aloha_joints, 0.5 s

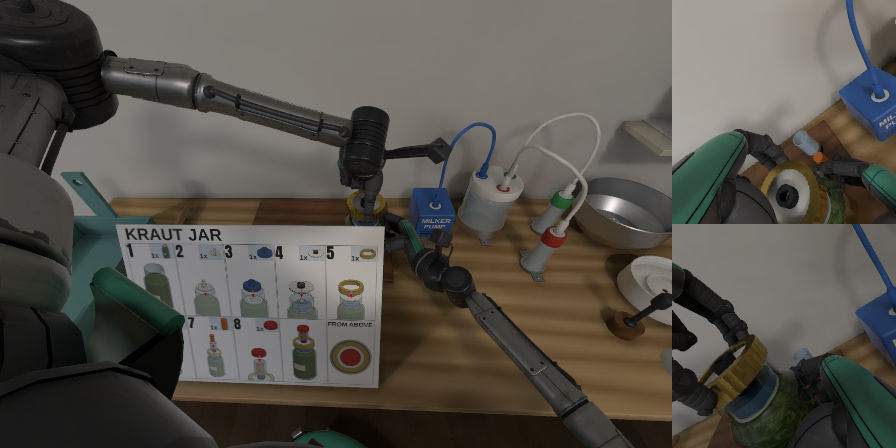R joints 40 9 -64 70 101 -11 13, 496 208 109, -16 95 -27, 99 17 1, 79, tips 15 4 124, 21 98 125, 4 99 125, -13 97 122, -27 94 107. L joints 114 51 -121 117 56 -75 100, 499 213 195, -1 1 -100, -89 -46 0, 68, tips 16 -5 124, 23 -88 125, 6 -89 125, -10 -43 56, -22 -42 51. Torso joints 300. Base. Head 30 42. Camera 103 41 577, 59 37 -72, 50 -87 -3
[1.988, 0.898, -2.116, 2.039, 0.972, -1.304, 1.752, 0.71, 0.016, -0.005, 0.124, 0.023, -0.088, 0.125, 0.006, -0.089, 0.125, -0.010, -0.043, 0.056, -0.022, -0.042, 0.051, 0.696, 0.160, -1.108, 1.230, 1.762, -0.188, 0.235, 0.83, 0.015, 0.004, 0.124, 0.021, 0.098, 0.125, 0.004, 0.099, 0.125, -0.013, 0.097, 0.122, -0.027, 0.094, 0.107, 0.300, 0.000, 0.000, 0.000, 0.519, 0.741]

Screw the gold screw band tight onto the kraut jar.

[2.059, 1.143, -2.198, 2.006, 1.293, -0.700, 0.529, 0.56, 0.017, -0.041, 0.118, 0.022, -0.070, 0.123, 0.007, -0.072, 0.122, -0.010, -0.044, 0.056, -0.022, -0.042, 0.051, 0.706, 0.166, -1.123, 1.237, 1.754, -0.179, 0.259, 0.67, 0.018, 0.046, 0.116, 0.021, 0.075, 0.126, 0.004, 0.085, 0.124, -0.013, 0.091, 0.122, -0.027, 0.094, 0.108, 0.299, 0.000, 0.000, 0.000, 0.519, 0.740]
